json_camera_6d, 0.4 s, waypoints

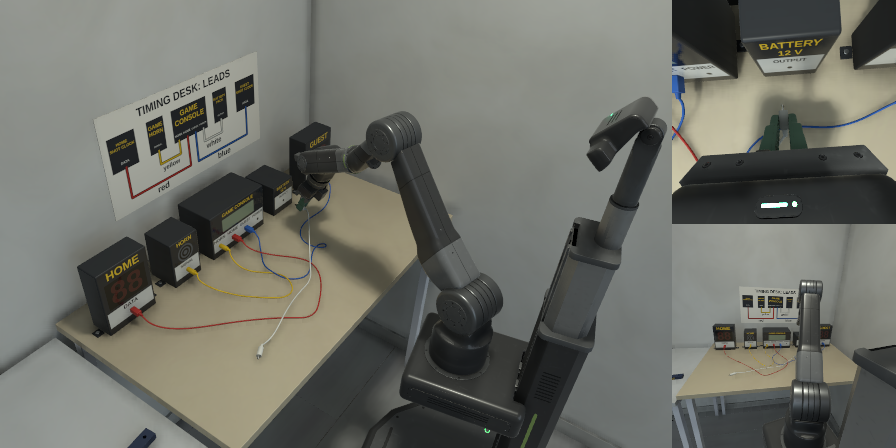R -108 -60 1857, -39 58 71, 54 -48 69, 12. Base. Camera 1131, 4 -80 -60
{"arm": {"position": [-0.108, -0.060, 1.857], "rotation": [-0.742, -0.658, 0.128, 0.544, -0.479, 0.689], "gripper": 0.012}, "base": [0.000, 0.000, 0.000]}

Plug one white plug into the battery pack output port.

{"arm": {"position": [-0.134, -0.069, 1.893], "rotation": [-0.730, -0.668, 0.142, 0.563, -0.471, 0.680], "gripper": 0.000}, "base": [0.000, 0.000, -0.001]}
